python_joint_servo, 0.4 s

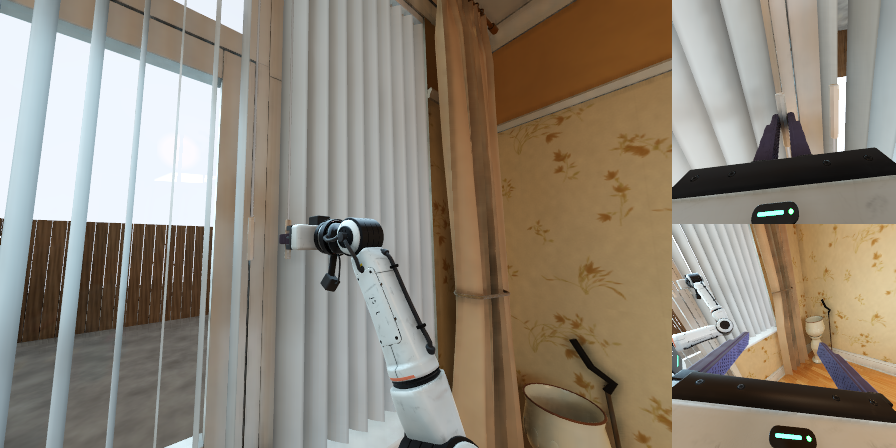R joints -8 46 69 127 -56 85 0, 328 -328 1140, 66 74 -15, 66 -66 -36, 128. L joints 82 -5 26 104 -94 -63 -2, 334 619 1350, -9 100 0, -100 -9 0, 16. Torso joints 284. Camera 118 73 1335, 55 83 9, 83 -55 0
right.servo_j([-0.136, 0.811, 1.198, 2.220, -0.974, 1.483, 0.001])
right.gripper.move(0.128)
left.servo_j([1.425, -0.079, 0.462, 1.807, -1.641, -1.093, -0.034])
left.gripper.move(0.016)
torso.move(0.284)

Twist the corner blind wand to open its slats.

right.servo_j([-0.135, 0.811, 1.198, 2.219, -0.974, 1.483, 0.000])
left.servo_j([1.422, 0.053, 0.389, 1.504, -1.942, -1.278, 0.335])
left.gripper.move(0.000)
